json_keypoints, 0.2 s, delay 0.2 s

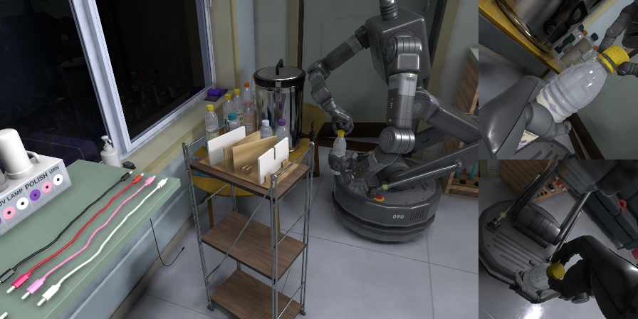R 268 73 548, 0 0 -100, -100 1 0, 24, tips 15 28 124, 23 67 125, 6 68 125, -10 40 62, -21 39 56. L 254 41 419, -35 -94 -3, -94 35 -3, 33, tips 16 -20 125, 24 -78 128, 3 -57 120, -14 -61 120, -28 -92 108. Base. Camera 537 1562 1278, 13 -85 -51, -99 -11 -6
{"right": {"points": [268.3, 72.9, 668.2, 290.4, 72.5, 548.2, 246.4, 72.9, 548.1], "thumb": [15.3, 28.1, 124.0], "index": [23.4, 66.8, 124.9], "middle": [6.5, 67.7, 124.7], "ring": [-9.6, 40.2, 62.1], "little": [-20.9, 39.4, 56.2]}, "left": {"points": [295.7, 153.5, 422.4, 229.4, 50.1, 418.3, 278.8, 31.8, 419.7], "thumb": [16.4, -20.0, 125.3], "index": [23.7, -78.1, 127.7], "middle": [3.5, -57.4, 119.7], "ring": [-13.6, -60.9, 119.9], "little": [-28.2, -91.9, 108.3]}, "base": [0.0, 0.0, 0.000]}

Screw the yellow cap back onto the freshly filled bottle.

{"right": {"points": [267.2, 72.4, 667.2, 277.9, 62.3, 547.2, 257.0, 82.9, 547.2], "thumb": [16.0, 40.6, 120.6], "index": [23.4, 61.9, 124.0], "middle": [6.5, 60.7, 122.7], "ring": [-9.6, 40.8, 57.8], "little": [-20.8, 40.1, 52.9]}, "left": {"points": [272.1, 158.1, 423.1, 244.8, 39.8, 418.7, 282.3, 37.1, 419.5], "thumb": [17.9, -28.2, 124.7], "index": [23.6, -75.2, 127.7], "middle": [4.0, -55.9, 119.4], "ring": [-13.3, -58.3, 119.3], "little": [-27.1, -90.7, 108.7]}}
